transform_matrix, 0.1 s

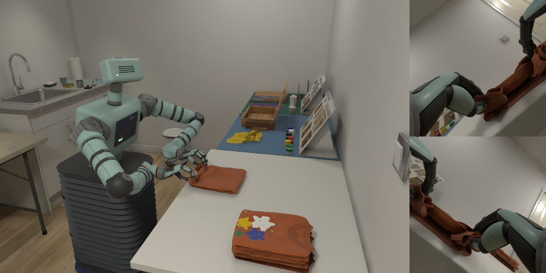R 484 -69 37, 77 19 -60, 62 0 79, 8, tips 13 31 104, 17 52 105, 3 50 105. L 489 75 37, 78 -19 -60, -61 0 -79, 6, tips 13 -31 104, 18 -50 105, 4 -50 105. Base. Camera 957 -1186 690, -32 88 -35, 94 33 -3
right matrix: -0.147 0.615 0.774 0.484 0.982 -0.003 0.189 -0.069 0.119 0.788 -0.604 0.037; gripper: 0.008; thumb: 0.013 0.031 0.104; index: 0.017 0.052 0.105; middle: 0.003 0.050 0.105
left matrix: -0.150 -0.611 0.777 0.489 -0.983 0.004 -0.186 0.075 0.110 -0.792 -0.601 0.037; gripper: 0.006; thumb: 0.013 -0.031 0.104; index: 0.018 -0.050 0.105; middle: 0.004 -0.050 0.105
base: 0.000 0.000 0.000

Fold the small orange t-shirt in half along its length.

right matrix: -0.147 0.616 0.774 0.480 0.982 -0.003 0.188 -0.069 0.118 0.788 -0.604 0.034
left matrix: -0.150 -0.611 0.777 0.484 -0.982 0.004 -0.187 0.075 0.111 -0.792 -0.601 0.035; index: 0.018 -0.049 0.105
